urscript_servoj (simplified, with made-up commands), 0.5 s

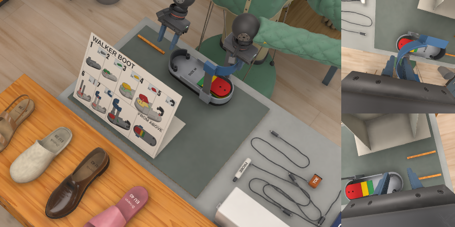R joints 127 41 -112 135 -96 78 -78, 597 -108 186, 45 -7 -89, -16 -99 0, 48. L joints 113 51 -89 121 112 -98 -118, 605 182 271, -1 0 -100, -16 -99 0, 21. Torso joints 553. Camera 1565 444 1673, -42 -22 -88, -51 86 2
right: servoj([2.2110, 0.7226, -1.9523, 2.3615, -1.6718, 1.3645, -1.3663])
right: rq_move(144)
left: servoj([1.9781, 0.8884, -1.5593, 2.1137, 1.9598, -1.7139, -2.0524])
left: rq_move(207)
set_torso([0.553])

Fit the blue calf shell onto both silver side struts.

right: servoj([2.2104, 0.7225, -1.9527, 2.3621, -1.6729, 1.3642, -1.3655])
left: servoj([2.0377, 0.8684, -1.5333, 2.0609, 2.0259, -1.7669, -2.0636])
